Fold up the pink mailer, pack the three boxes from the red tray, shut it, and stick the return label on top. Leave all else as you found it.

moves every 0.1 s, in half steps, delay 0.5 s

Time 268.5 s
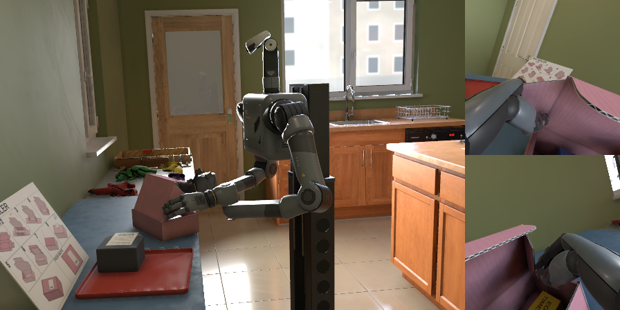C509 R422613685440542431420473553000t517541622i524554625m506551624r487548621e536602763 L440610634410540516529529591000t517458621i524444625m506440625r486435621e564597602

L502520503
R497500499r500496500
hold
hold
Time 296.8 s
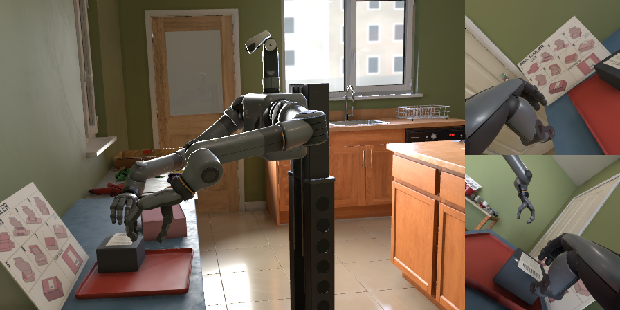C509 R411614602499574433499433426043t517517624i526577625m506577625r485577621e458576723 L445592515475597498596525511044t517483623i526423625m506423625r485423621e555536564

Rt500505500i499494500m500495500r500496500
Rt500505500i499494500m500495500r500496500
R500500500t500505500i499494500m500495500r500496500
Rt500505500i499494500m500495500r500496500
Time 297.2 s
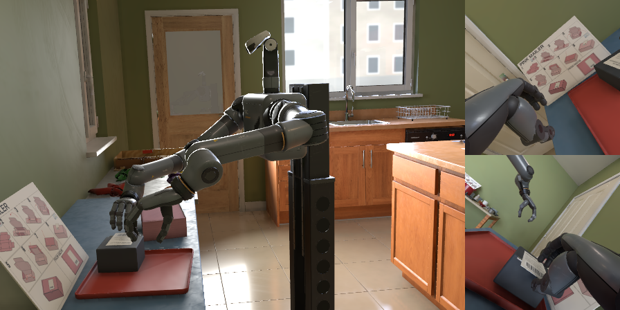C509 R412616597499574433499433426030t517523624i526570625m506570625r485571621e460574715 L445592515475597498596525511044t517483623i526423625m506423625r485423621e555536564

Rt500505500i499494500m500495500r500496500
Rt500505500i499494500m500495500r500496500
Rt500505500i499493500m500495500r500496500
Rt500505500m500495500r500496500
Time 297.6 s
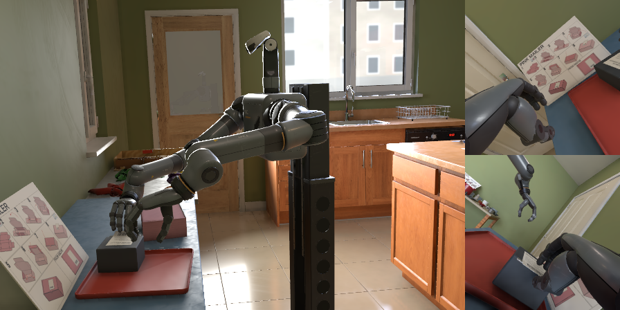C509 R412617596499575433499433425016t517529624i525562625m506563625r486566621e460574715 L445592515475597498596525511044t517483623i526423625m506423625r485423621e555536564

Rt500505500i500497499m500495500r500496500
Rt500504498i500494498m500499499r501492500
Rt501509496i499492496m500499498r501489500
R500484493503498501500t502513495i499489496m500498498
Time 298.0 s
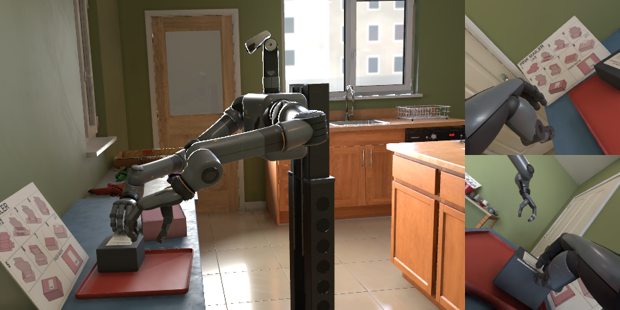C509 R412617596499575433499433425005t517534624i524556625m506557625r486561621e460574715 L445592515475597498596525511044t517483623i526423625m506423625r485423621e555536564

R499462484507500500500r500496499
R498448475513500501500r500497499e471452496
R499446470517500500500i499490496m500498499
R497442468523500499500t501509497
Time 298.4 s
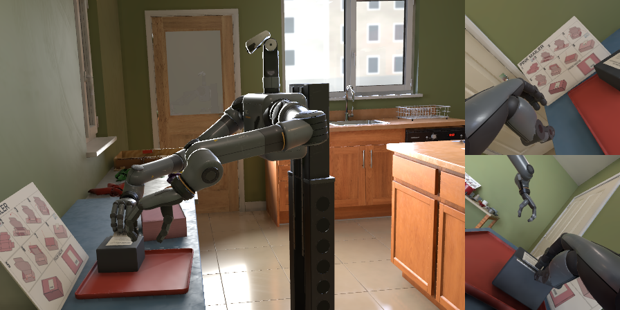C509 R412616596499574433499433426000t517537624i524554626m506554625r487554621e460574715 L445592515475597498596525511044t517483623i526423625m506423625r485423621e555536564

R497440468526502499500i499491497m500497499r500499500
R499432467532502500500
R500424468534502501500
R500428490526512502500
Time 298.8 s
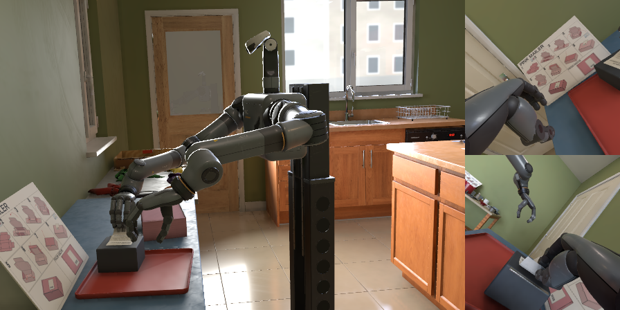C509 R412608592499579438500438421000t517540623i524552625m506553624r487548620e455565713 L445592515475597498596525511044t517483623i526423625m506423625r485423621e555536564

R504450519512524504500
R506478544502528503500e457480583
R510496554491528501500e468518587
R516502555487528502500e484558586
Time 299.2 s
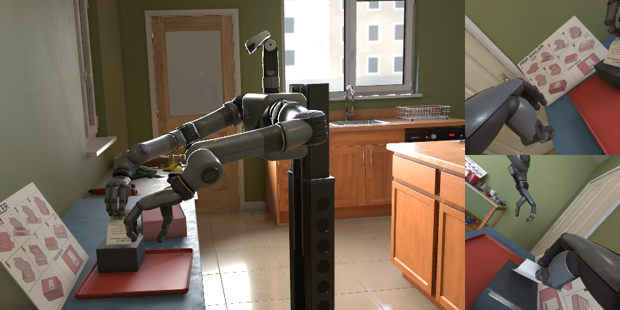C509 R411596586500590457499457410000t517539623i524550625m506554624r487547621e452547704 L445592515475597498596525511044t517483623i526423625m506423625r485423621e555536564

R519504557487530502500
R516502562486534505500
R513502569486536505500
R512502574487536506500i499493497m500496498r500499500
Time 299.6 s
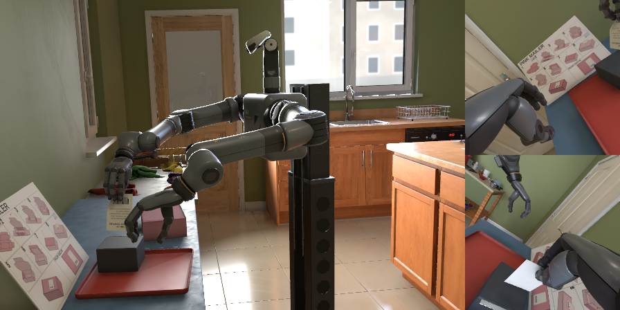C509 R412587591491593465485464408000t517539623i524550625m506554624r487547621e445543718 L445592515475597498596525511044t517483623i526423625m506423625r485423621e555536564

R512504579489536505500
R512504581490536507500
R514504585490536507500
R514506588492538506500e542550551
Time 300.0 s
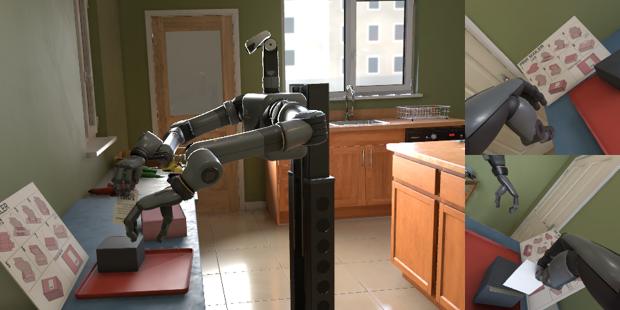C509 R416587604480589460466455417000t517539623i524550625m506554624r487547621e447562734 L445592515475597498596525511044t517483623i526423625m506423625r485423621e555536564

R515508589495538506500
R514506592495538506500
R514506592493538507500
R515508594496538508500e545530544
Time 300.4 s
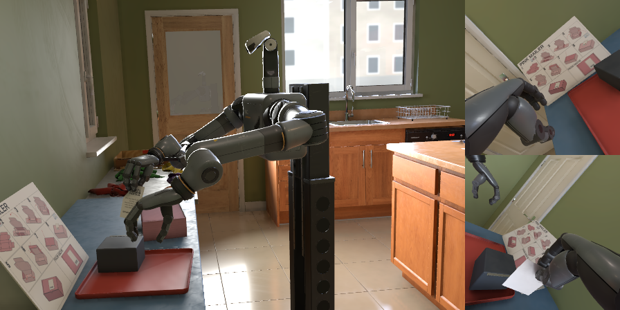C509 R418587620465584459449446433000t517539623i524551625m506554624r488546621e456577746 L445592515475597498596525511044t517483623i526423625m506423625r485423621e555536564

R515510596496538508500m500495497e544524543
R516508598496538508500e545522542 L500500500
R516508598497538507500e547518541
R514508588496534505500e540514533
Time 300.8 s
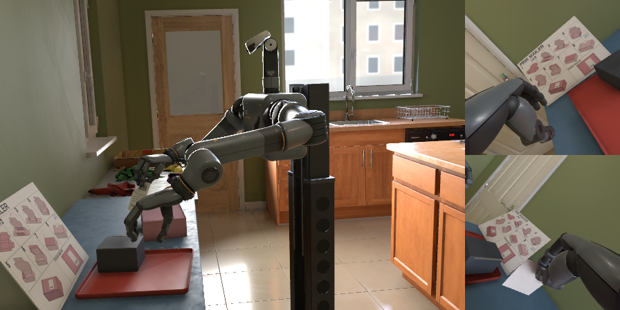C509 R421587639451580466436440452000t517539623i524551625m506554624r488546621e465585757 L445592515475597498596525511044t517483623i526423625m506423625r485423621e555536564

R506506552499520503500e524508517
Re508504502
R495504503502504499500
hold
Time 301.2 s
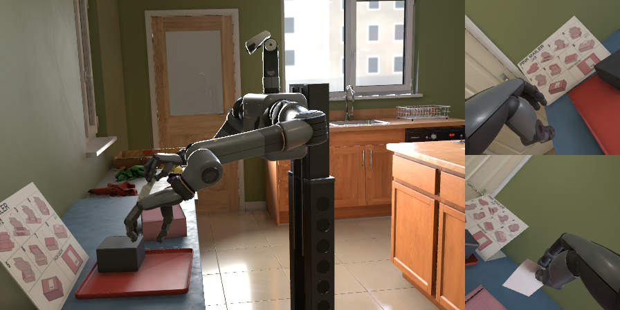C509 R425588660439575477429434473000t517539623i524551625m506553624r488546621e475589767 L445592515475597498596525511044t517483623i526423625m506423625r485423621e555536564

hold
R501500502
hold
hold
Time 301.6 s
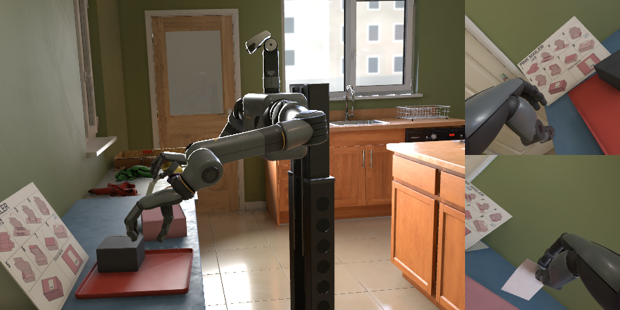C509 R426589669435574484428433482000t517539623i524551625m506553624r488546621e478590769 L445592515475597498596525511044t517483623i526423625m506423625r485423621e555536564

hold
R503516501 L495506542499512496500t500503500i500498500m500498500r500498500
R506532501 L491510586498526494500
R507538503 L489512604498530494500m500499500e512484499
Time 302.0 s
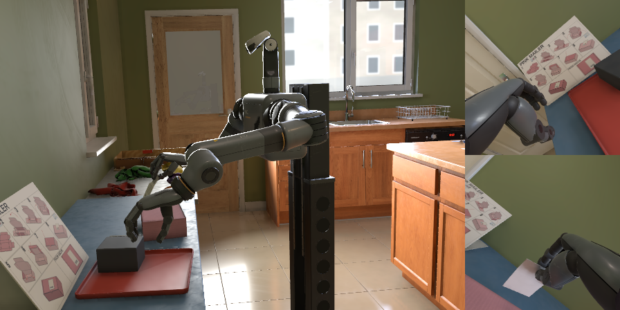C509 R426589669435574484428433483000t517539623i524551625m506553624r488546621e478591769 L445592515475597498596525511044t517483623i526423625m506423625r485423621e555536564

R508538504 L489512602498530494500e504486499
R512534504 L489512602500530493500
R517532503 L489516602500530493500
R519530504 L488514603500530493500
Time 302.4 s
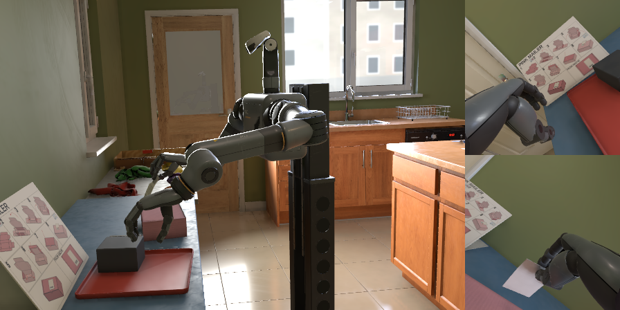C509 R426591669435574485428433483000t517539623i524551625m506553624r488546621e479591769 L445593521477597499597523504046t517484623i526422625m506422625r485422621e556535564

R518530505t502509497m500495497 L488514603500528493500
R518530505i499493497e506500508 L488512603498528494500
R518528505 L488512603498530494500
R518528505 L488514603500530493500
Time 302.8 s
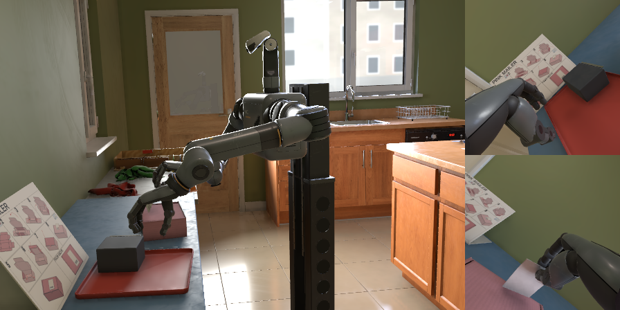C509 R429599670435574485428433483000t517539623i524551625m506553623r488546621e482592771 L443596544482598502597519482048t517486623i526421625m506421625r485421621e556534564

R519530504 L489514602500528493500e468522500
R519528504 L489514602500528493500e467522501
R518526505 L488512603500528493500
R515526504 L489512604500530493500
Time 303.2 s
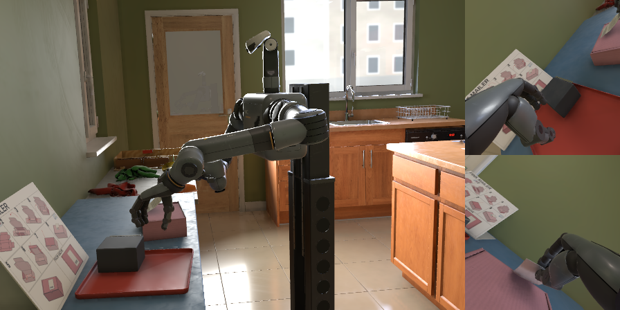C509 R433605671435574485428433483000t517539623i524551625m506553623r488546621e484592772 L440599566487599504591513461048t517486623i526421625m506421625r485421621e553537564

R514524503 L489514604499530496500
R509516503 L488514603499528496500
L489514602500528493500
L489512602498528494500
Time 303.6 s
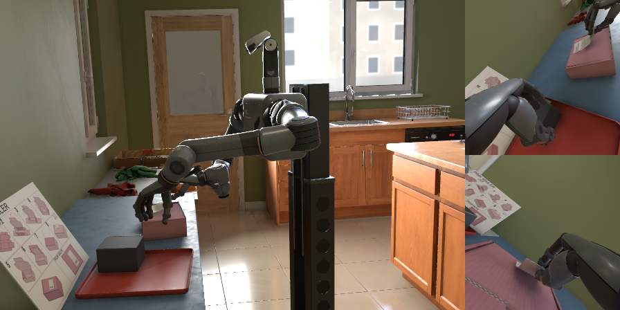C509 R437611672435574485428433483000t517539623i524551625m506553623r488546621e487593773 L438602588494600505581508443048t517486623i526421625m506421625r485421621e546543564

L488512603498526494500e437524521
L488514603500526493500
L489512594499524496500
L495506559501514497500
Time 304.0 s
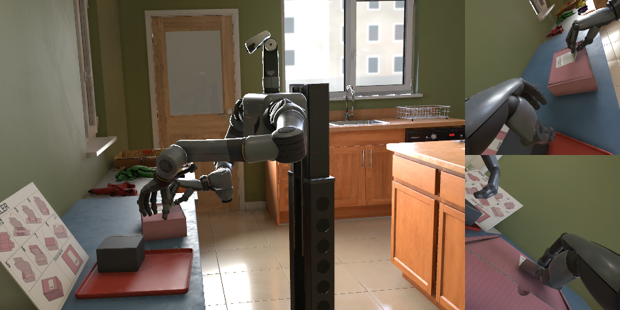C509 R439615672435574485428433483000t517539623i524551625m506553623r488546621e489594774 L436605610499600505567504426048t517486623i526421625m506421625r485421621e535551567

L499502520
L501500502
hold
hold
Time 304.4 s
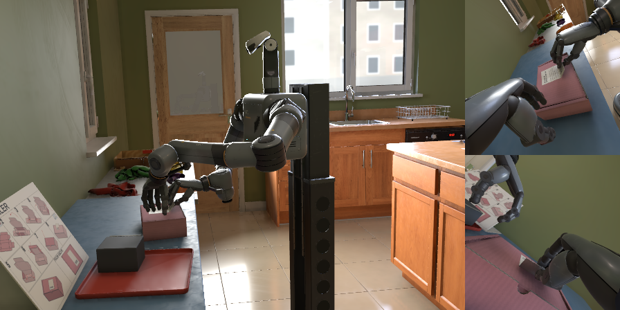C509 R439616672435575485427433483000t517539623i524551625m506552623r488546621e489594774 L433609635506600503549500413048t517486623i526421625m506421625r485421621e521556573

hold
hold
R499500498
hold
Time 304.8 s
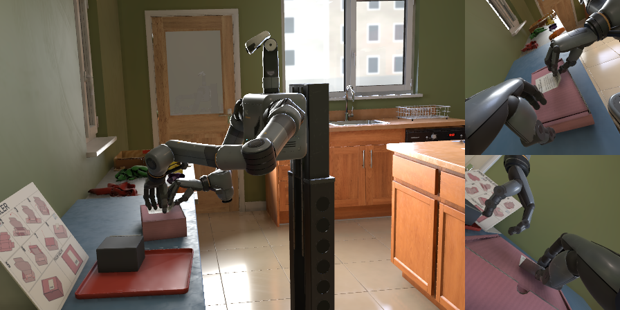C509 R439615672435574485427433483000t517539623i524551625m506552623r488546621e489594774 L433609638507600503548500412048t517486623i526421625m506421625r485421621e519557574

hold
hold
L491502540
L481504578
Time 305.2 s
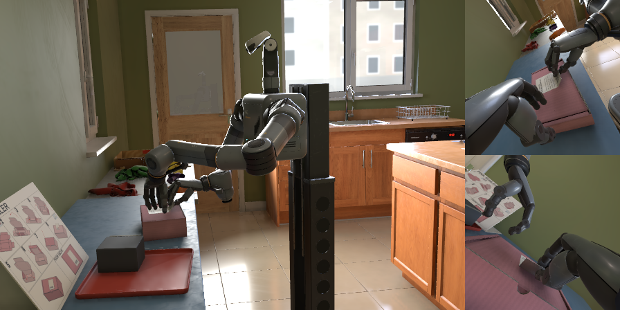C509 R439615672435575485427433483000t517539623i524551625m506552623r488546621e489594774 L433609638507600503548500412048t517486623i526421625m506421625r485421621e519557574

L476504596
L477506593
L481518576
L490530553
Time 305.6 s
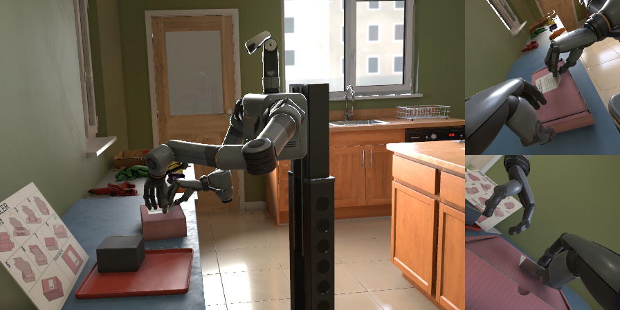C509 R439615672435574485427433483000t517539623i524551625m506552623r488546621e488594774 L433609638507600503548500412048t517486623i526421625m506421625r485421621e518558575

L496540527
L498544508
L500528500
L502518496m500498501
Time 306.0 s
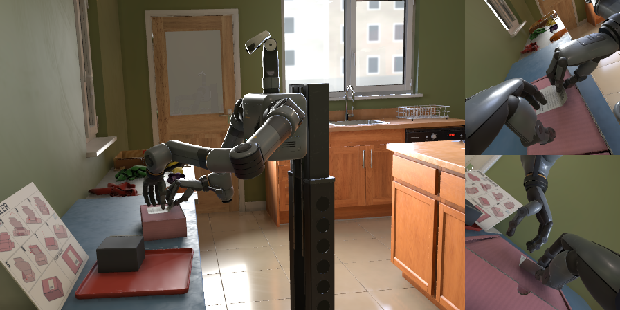C509 R439616672435575485427433483000t517539623i524551625m506552623r488546621e489594774 L428610658507600503548500412048t517486623i526421625m506421625r485421621e507562583

hold
Lm500497502
Rt501507498i500495498m500498499r500499499 Li500499500m500496502
R497498499t500502499i500498499m500499499
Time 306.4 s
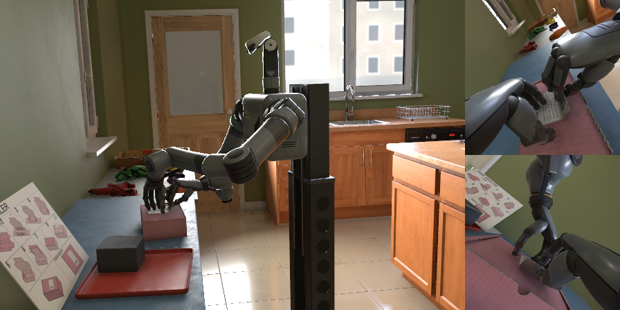C509 R439615672435574485428433483000t517539623i524551625m506552622r487547621e489594774 L427617664506600504548501412047t517486623i526422625m506423623r485421621e505566586

R494496499t500499500i500501500m500501500r500501500 Lm500495503
R497494499t500499500i500501500r500502501
R503494501t500498500i500502500m500502500r500503501 Lm500495503
R508494502t500498500i500503500m500503500r500503500 Lm500494503
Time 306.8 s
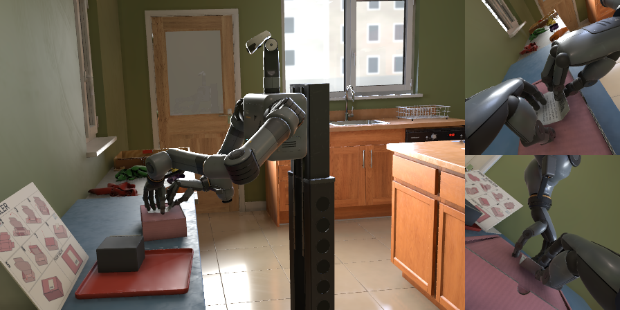C509 R439615672435574484428433483000t517539623i524551625m506552622r487547621e488594774 L427617664505600505548502412047t517486623i526422625m506423623r485421621e506566586

R514492503t500494500i501507500m500507501r499507500
R523490506t500488499i501515500m500513501r499515501 Lm500493502
R534486508t500484499i501515500m500513502r498518500 Lm500493502
R542484508500498500500t499484499m500509501e510498508
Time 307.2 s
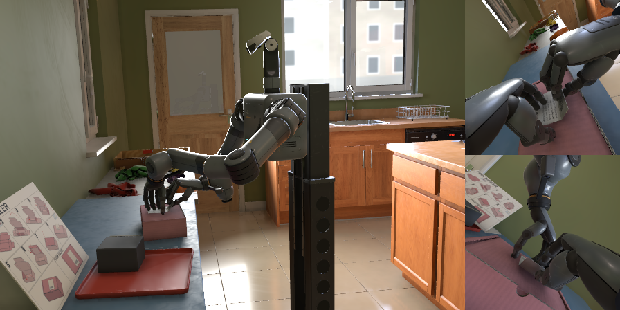C509 R439615672435574485428433483000t517537623i524552625m506553622r487548621e488594774 L427617663505600505548502412047t517486623i526421625m506423624r485421621e506566586

R538478513500500500500t499487499r499508499 L501514494m500492503
R504472541500506500500t499491500m500502500 L501498494495500496500
R466470571501512497500t500496500 L506482498m500494503
R444474584501512497500t500500501e494454562 L530480509m500497502e511484485
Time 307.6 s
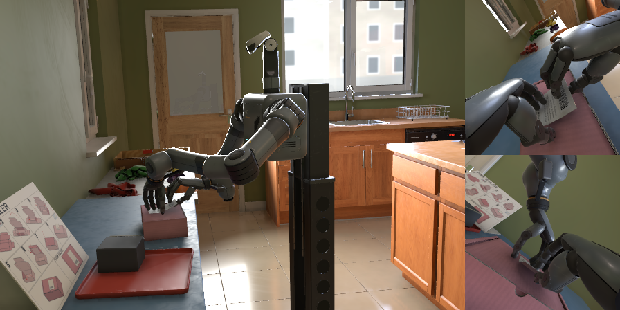C509 R442613673435574485428433483017t518529623i525563625m506563623r486559622e490594775 L427617664505600506548502412048t517486623i527421625m506423624r485421621e506566586

R434480584502514499500t500503500e489448558 L553488514m500504499
R429488577500514500500t500504501e491452547 L544512508m500506498
R423494572500516500500t500505500e493456539 L517530500m500505498
R419498570501516497500t500504501e491456533 L500526500
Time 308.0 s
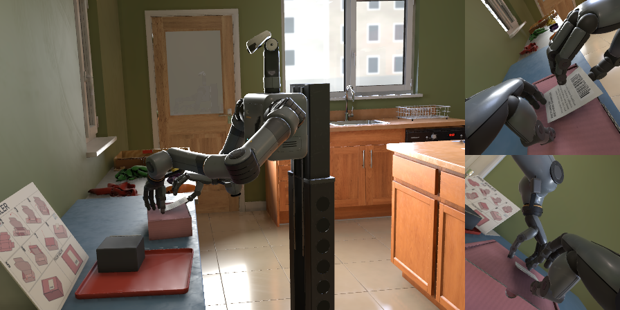C509 R446608680434574486427433485039t517514622i526570625m506569624r485570621e492591782 L427616663505600504548501412051t517486623i527421625m506417626r485421621e506565586

R416498572501514497500t500504500e491456530 L497510499
R419498572502514499500t500503500e492460527 L499490498
R426496565500514500500t500503500e493466522 L505474497m500498501
R454496539 L533476506
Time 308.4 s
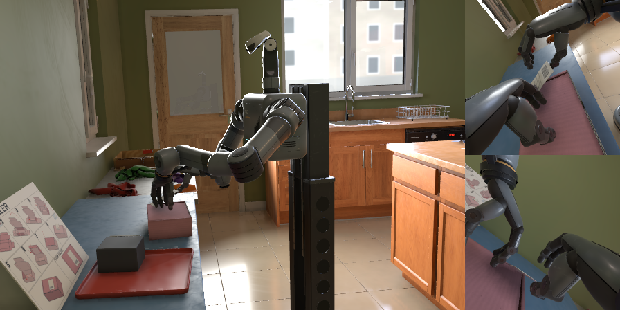C509 R431605697435575493425434492036t517517623i526570625m506570624r485570621e490580793 L436616665506600503548500412049t517486623i527421625m506420625r485421621e510565583

R486498515 L561494514
L550518512
L519532504
L501526502
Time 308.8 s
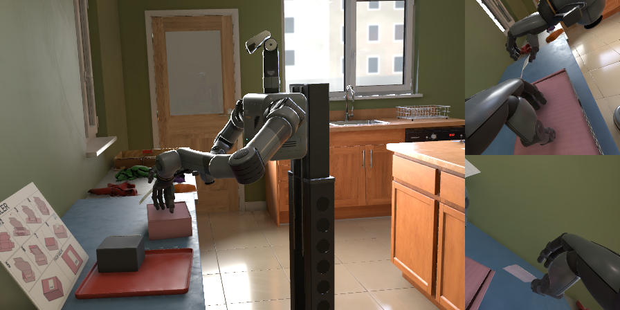C509 R411604715436577501423436501032t517522623i526570625m506570624r485570621e488571799 L436615665506600503548500412049t517486623i527421625m506421625r485421621e510564582

L497510499
R499502498t499499500 Lm500499501
Lm500498501
hold
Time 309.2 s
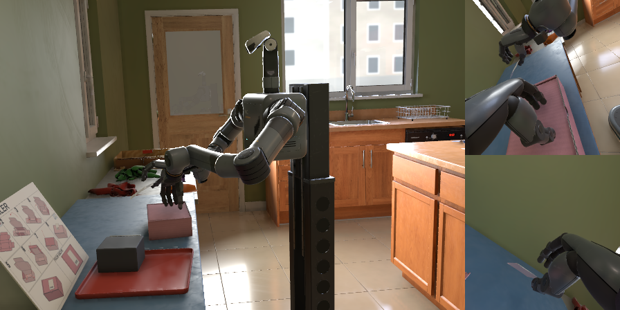C509 R410604716435576501424435502030t517523624i526570625m506570624r485570621e488570800 L445616667506600503548500412049t517486623i527421625m506421625r485421621e515566580

Rt500499500 Lm500498501
hold
R500498500 L498502497m500497502
R507480500 L497482492
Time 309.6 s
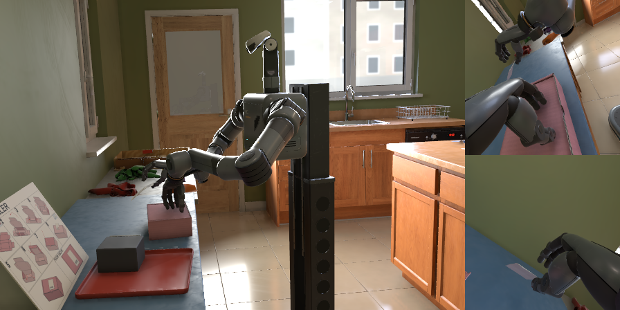C509 R410604716436576501424435502031t517523624i526570625m506570624r485570621e488570800 L444617668505600504547501412048t517486623i527421625m506422624r485421621e515566580

R518462498t501500500 L493462483
R529460478502500499500 L486462459500502500500m500500499
R538470457 L481476433m500501499
R542484437503500501500e480548456 L477486416502502499500
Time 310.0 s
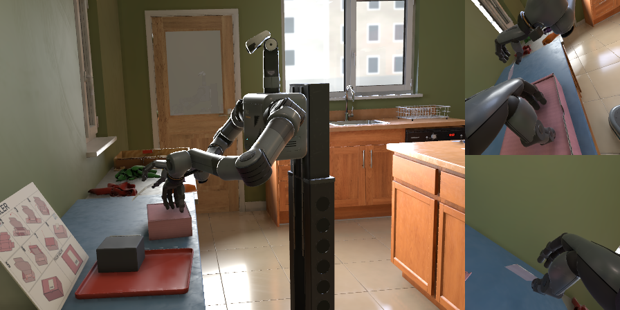C509 R410604716435576501424435502032t516522624i526570625m506570624r485570621e488570800 L444617668505600504547501412048t517486623i527421625m506422624r485421621e515566580

R542494427e477556441 L475490413502504499500m500501500
R543500425503500501500e479558434 L475492413
R544502426503498501500 L476494419499502498500
R544500426503498501500 L486496451
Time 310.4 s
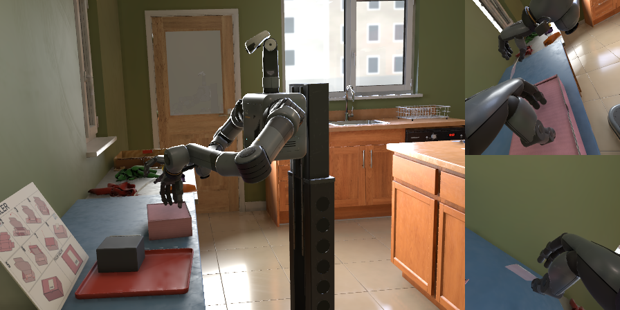C509 R414597713436577501423436501032t517522624i526570625m506570624r485570621e488572798 L442611661506600503547500412049t517486623i527421625m506420625r485421621e516561577

R544500426504500499500 L496498483
R544500429e486538420 L499500498498500501500
R544502429503498501500e491532424
R540510434e518538430
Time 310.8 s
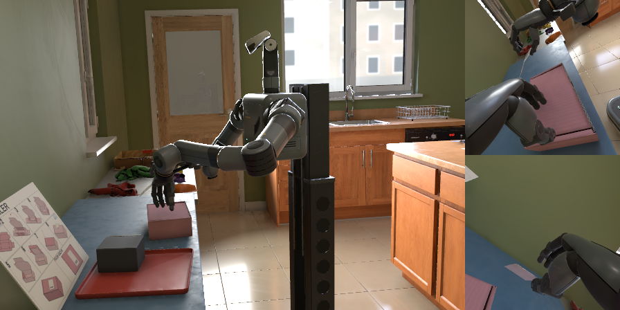C509 R425596696435576503424435500032t517522624i526570625m506570624r485570621e483584784 L436609640507600504545500411049t517486623i527421625m506421625r485421621e520556573

R535518445e529536444
R525528469
R514536488500498500500
R509538499t499500500
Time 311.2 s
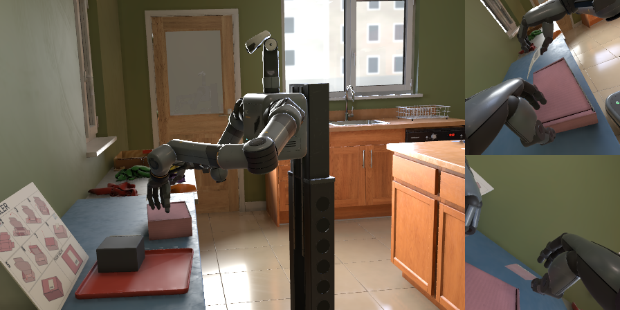C509 R434596681435576505424435498032t517522624i526570625m506570624r485570621e481593767 L436609638506600503545500411049t517486623i527421625m506421625r485421621e520556573

R509534503500500500500
R512530504
R513526501t500501500
R511524502
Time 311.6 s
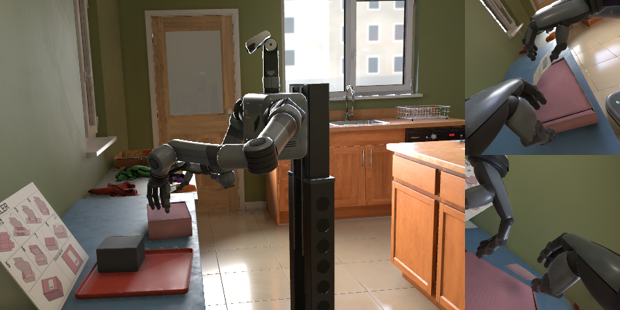C509 R440600673435576505424435497032t517522624i526570625m506570624r485570621e486598759 L436609638506600503545500411049t517486623i527421625m506421625r485421621e520556573

R509524503
R507522503
R506520501
R506512501
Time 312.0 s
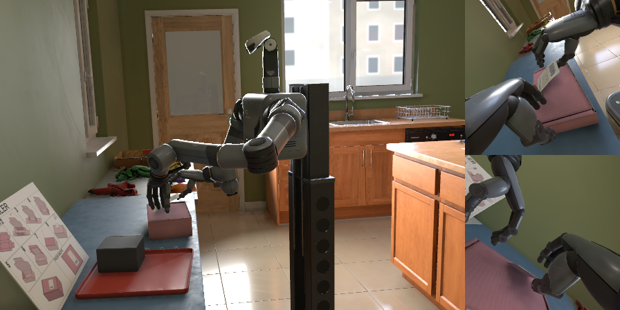C509 R442607673434575505424435497032t516522624i526570625m506570624r485570621e489599761 L436609638506600503545500411049t517486623i527421625m506421625r485421621e520556573

R503504501t501499500
hold
hold
hold
